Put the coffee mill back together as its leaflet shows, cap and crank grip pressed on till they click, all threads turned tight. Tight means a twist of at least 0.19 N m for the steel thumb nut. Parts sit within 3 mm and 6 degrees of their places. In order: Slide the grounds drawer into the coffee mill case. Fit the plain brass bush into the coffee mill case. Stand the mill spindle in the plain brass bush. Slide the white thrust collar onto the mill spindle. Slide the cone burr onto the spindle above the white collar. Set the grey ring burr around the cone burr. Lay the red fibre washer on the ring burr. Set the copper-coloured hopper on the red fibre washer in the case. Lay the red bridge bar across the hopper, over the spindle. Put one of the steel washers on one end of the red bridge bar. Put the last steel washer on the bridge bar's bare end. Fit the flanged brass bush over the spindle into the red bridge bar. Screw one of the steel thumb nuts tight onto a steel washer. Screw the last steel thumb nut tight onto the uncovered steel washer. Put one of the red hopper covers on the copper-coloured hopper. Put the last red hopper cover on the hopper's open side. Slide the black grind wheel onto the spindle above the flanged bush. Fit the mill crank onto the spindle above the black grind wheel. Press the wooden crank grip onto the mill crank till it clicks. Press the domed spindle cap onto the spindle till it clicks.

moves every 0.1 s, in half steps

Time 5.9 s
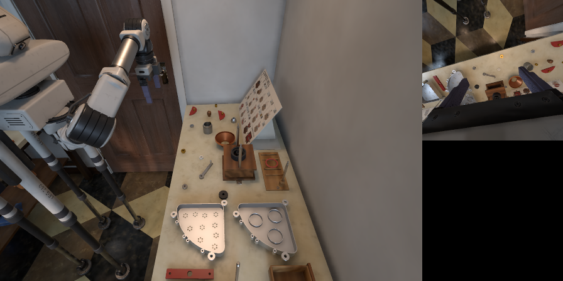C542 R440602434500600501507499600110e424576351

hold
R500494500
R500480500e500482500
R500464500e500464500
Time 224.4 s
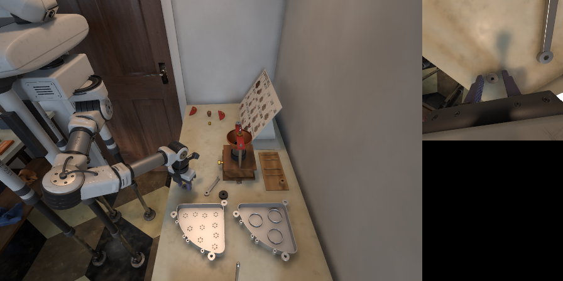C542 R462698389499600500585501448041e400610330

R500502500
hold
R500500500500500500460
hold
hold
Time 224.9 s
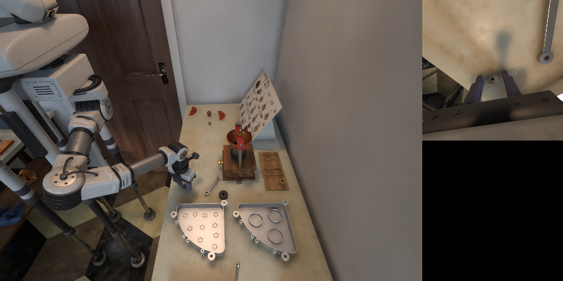C542 R462697389499600500585501448036e399611330

R500500500
hold
hold
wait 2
R500484500
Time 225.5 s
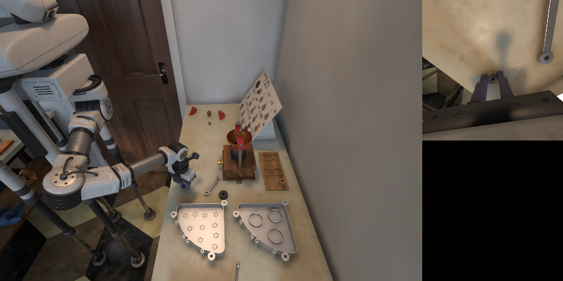C542 R462697389499600500585501448024e400611330

R504464500500496500500
R519440504500480500500
R537426507500462500500
R552424508500446500500
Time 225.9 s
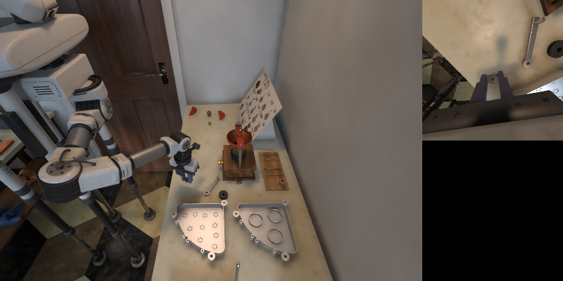C542 R466686390500600500592500461024e402603331

R562428511500436500500
R564428512500432500500
R564428512500432500500
R564430512500432500500e548480520
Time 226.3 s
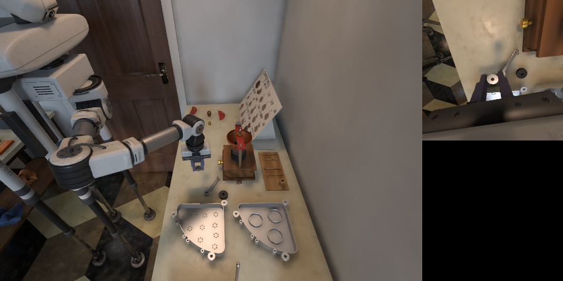C542 R480670392500600500600500509024e412595335

R566430511500430500500
R566430511500430500500
R566430511500432500500
R564428512500432500500
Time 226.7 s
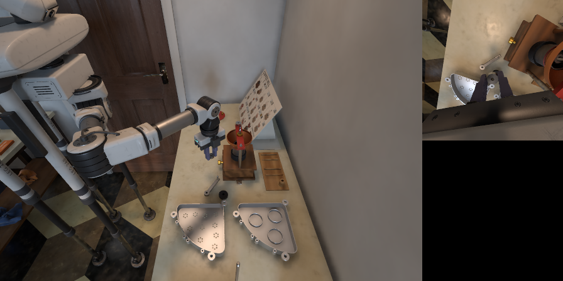C542 R496652395500600500578500563024e423590340

R564430512500430500500
R566434511500430500500
R569438512500432500500
R569454512500432500500
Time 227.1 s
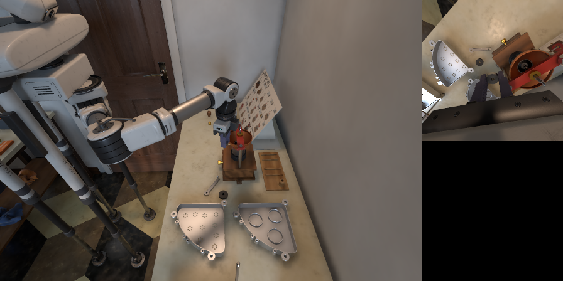C542 R510638398500600500537500593024e434587347

R568472511500430500500
R564492510499432498500
R556504511499436498500
R541510508500452500500
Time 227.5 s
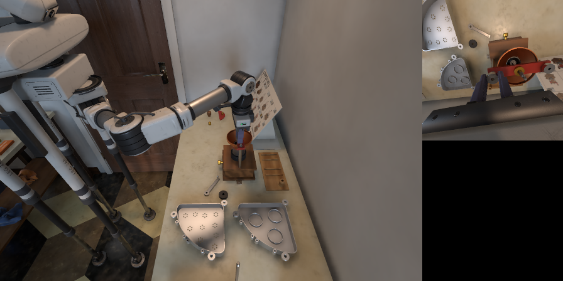C542 R523636400500600499489501599024e444588355

R527508505500468500500
R513506501499484498500
R504502500
hold
hold
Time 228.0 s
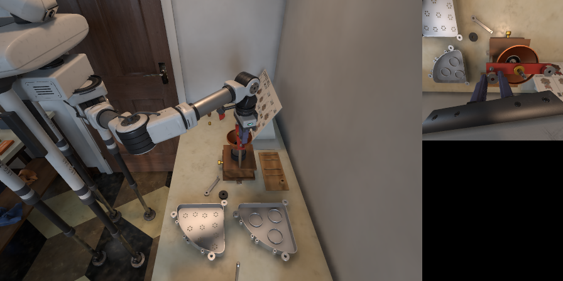C542 R526637400501600499479501598024e447590357

R498502501500498500500
R496504500501494502500
R495508498501492502500
R494510496502490499500
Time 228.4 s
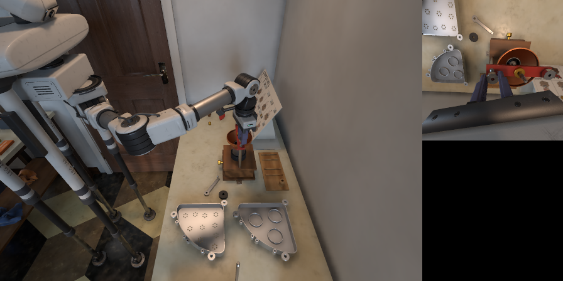C542 R525639400500600499474501597024e447590357

R492510497502486499500
R493508498500484500500
R497508499500484500500
R500510500500484500500
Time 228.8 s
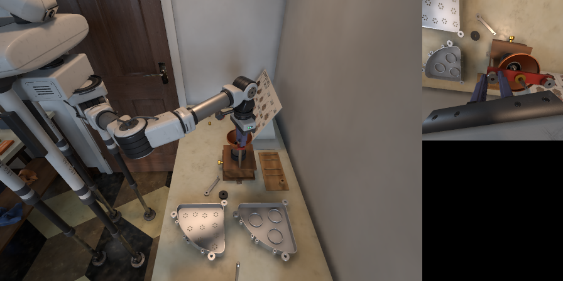C542 R524641400501600500463500593024e446592355

R500512500500490500500
R500510500
R500506500
hold
hold
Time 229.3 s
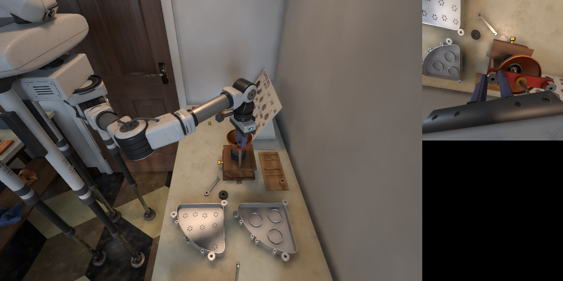C542 R524642399501600500461501592024e446593355

R500502500500548500500
R501502502500598500500
R501502502500618500500
R501502502500620500500
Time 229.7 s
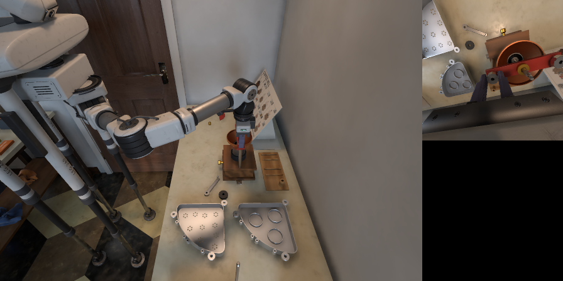C542 R524642400501600500517500599024e446591355

R501502502500620500500
R501502502500620500500
R501502502498620501500
R501502502498620501500
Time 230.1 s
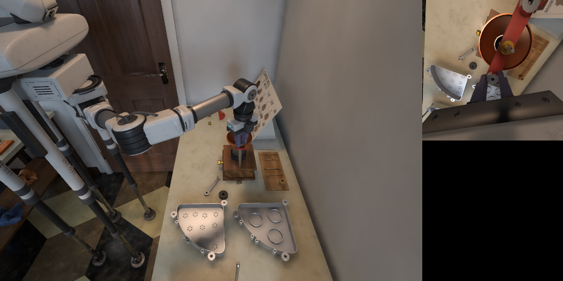C542 R524642400500600500588500548024e445588356

R501502502500620500500
R501502502500620500500
R500502500498620501500
R500502500498620501500
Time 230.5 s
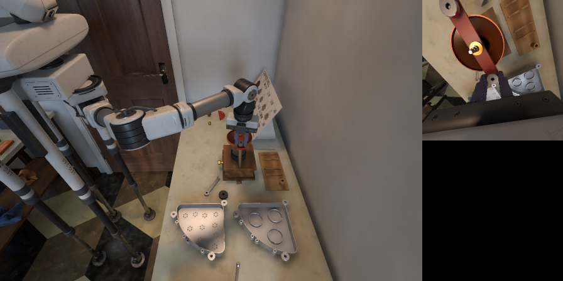C542 R524642400500600500592500461024e445584357

R500502500499620498500
R500502500499620498500
R500502500498620501500
R500502500498620501500
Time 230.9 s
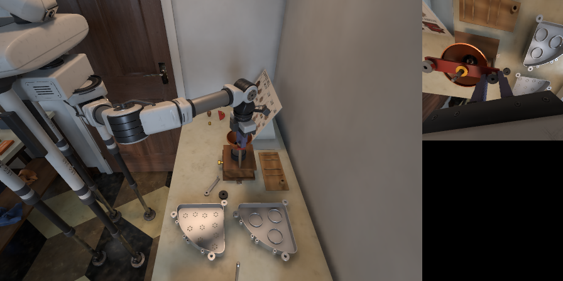C542 R524642400500600500527500404024e444580358

R500502500498620501500
R500502500498620501500
R500502500498620501500e501498502
R500502500498620501500
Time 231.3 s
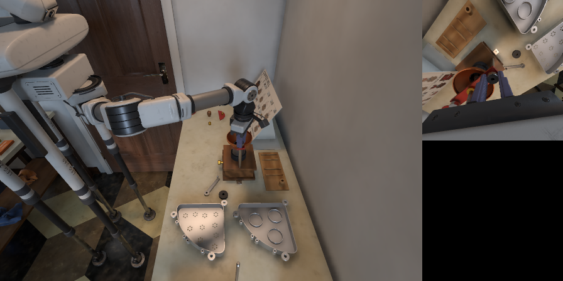C542 R524642399500600500442500419024e444577359

R500502500498620501500e500502500
R500502500498622501500e501508497
R500502500498622501500
R500502500498620501500
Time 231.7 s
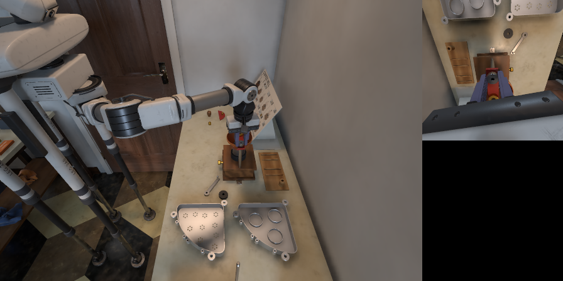C542 R524642399500600500400500495024e444577359

R498502501498620501500
R498502501498612501510
R498502501498576501500
R500502500500536500500
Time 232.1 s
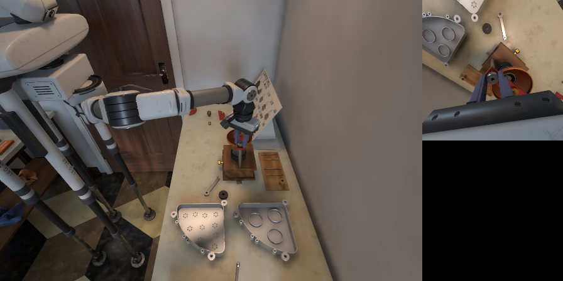C542 R524643399500600500424500565032e443572361

hold
hold
hold
hold
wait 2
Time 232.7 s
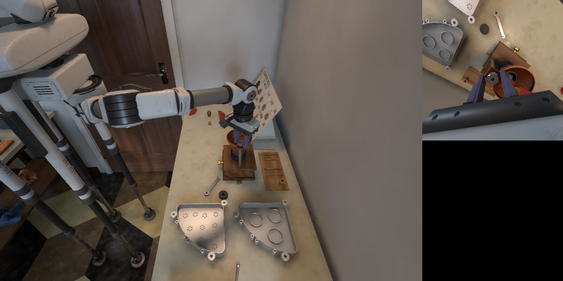C542 R524643399500600500428500569034e443571361

R500500500500450500500
R501500502500400500500
R500502500500382500500
R500500500500382500500
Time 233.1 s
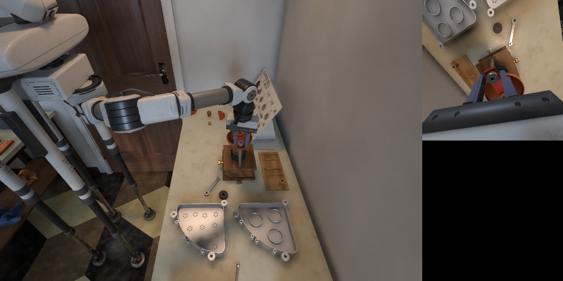C542 R524643400500600500402501518034e444575360

R500500500501380502500
R500500500501380502500
R500502500502380499500
R499500498502380499500
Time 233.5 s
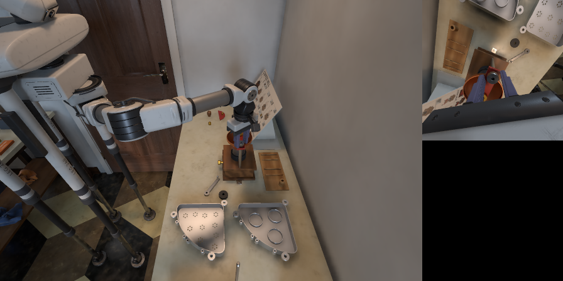C542 R524643400500600500425500434034e444580358

R500500500500380500500
R500500500500380500500
R501500502500380500500
R500500500500380500500
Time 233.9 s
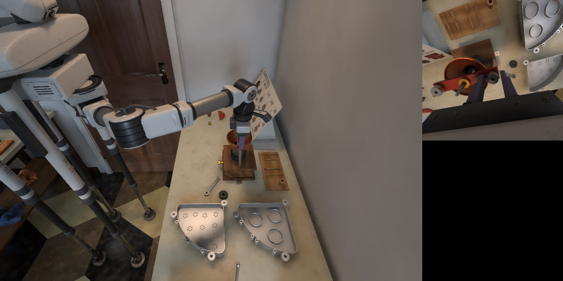C542 R524643399500600499504499400034e445584357

R500500500501380502500
R500502500501380502500
R500500500502380499500
R500500500502382499500
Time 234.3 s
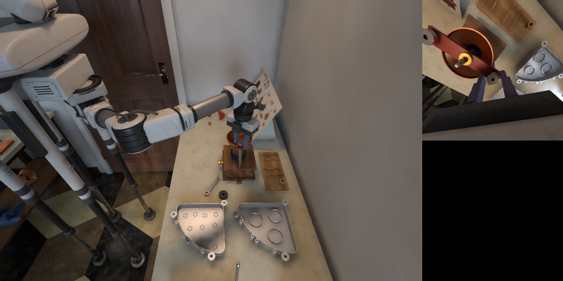C542 R524643400501600500581500441034e445588356

R500500500500382500500
R501500502501380502500
R500500500501380502500
R500500500500380500500
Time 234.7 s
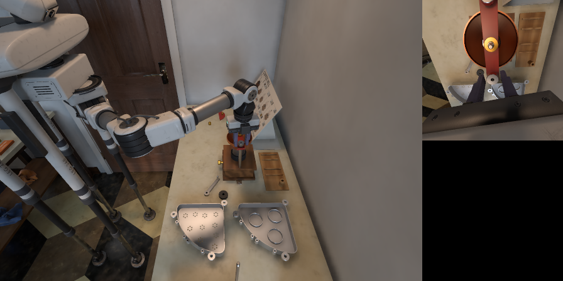C542 R524643400500600500597500526034e446591356

R500500500500380500500
R500500500501380502500
R500500500501380502500
R500500500500388500466
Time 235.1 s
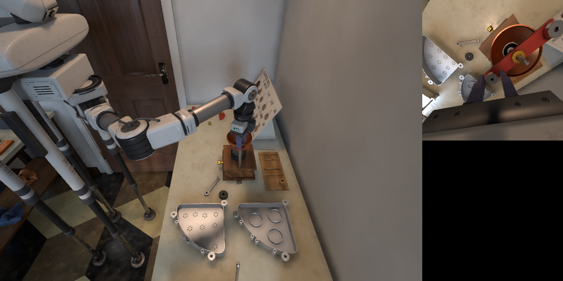C542 R524643400500600500540500592034e446593356

R500500500500424500500
R500500500500464500500
hold
hold
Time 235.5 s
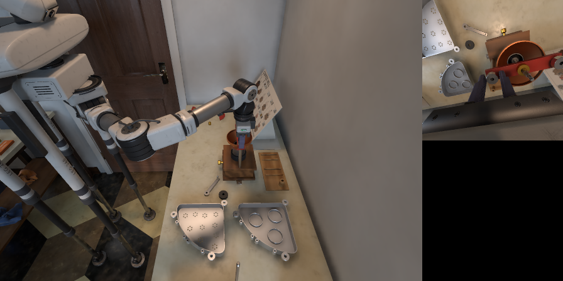C542 R524643399500600499505501600024e446594355

hold
hold
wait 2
R500500500500548500500
R500500500500598500500e500500500
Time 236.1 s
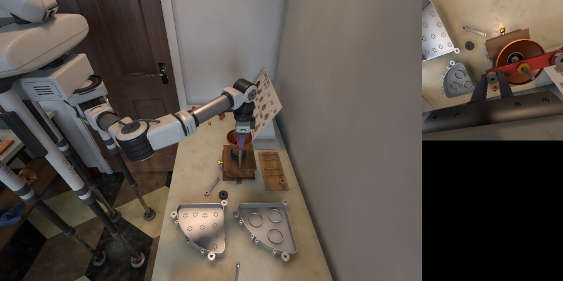C542 R524643399500600499518501598024e446594355

R500500500500618500500
R500500500500620500500
R500500500499620498500
R500500500499620498500
